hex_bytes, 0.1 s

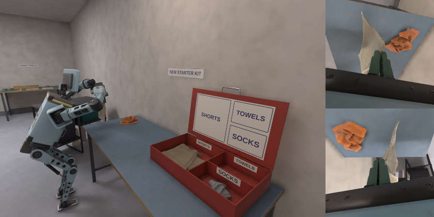R -649 411 1794, 5 91 42, -77 30 -57, 2. L -784 409 1983, 35 93 3, 78 -31 55, 4. Base. Camera 1561, 0 26 97, 100 -1 0

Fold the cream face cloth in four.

800800800800800800FFF800800800800800800F1A800800800
